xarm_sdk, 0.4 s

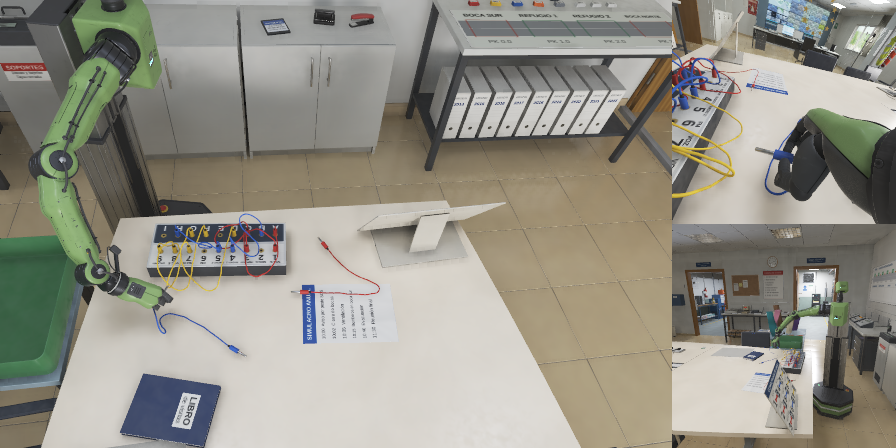R 253 -647 107, 12 27 -96, 96 -28 5, 1, tips 17 36 106, 18 58 107, 6 46 62, -10 43 56. Base. Camera 687 -1338 1358, 4 63 -77, 100 4 8
arm.set_servo_cartesian([253.5, -646.6, 106.7, 177.2, -17.0, 74.6])
arm.set_gripper_position(9)
arm.move_thumb(17.0, 35.8, 105.9)
arm.move_index(18.4, 57.9, 107.3)
arm.move_middle(6.0, 45.5, 62.3)
arm.move_ring(-9.9, 43.1, 55.6)
base.move(0.0, 0.0, 0.0)

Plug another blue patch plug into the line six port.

arm.set_servo_cartesian([220.9, -622.5, 177.1, 173.9, -24.1, 100.1])
arm.set_gripper_position(0)
arm.move_thumb(20.0, 56.1, 93.4)
arm.move_index(22.4, 39.5, 95.8)
arm.move_middle(6.0, 45.5, 62.6)
arm.move_ring(-9.9, 43.0, 55.9)
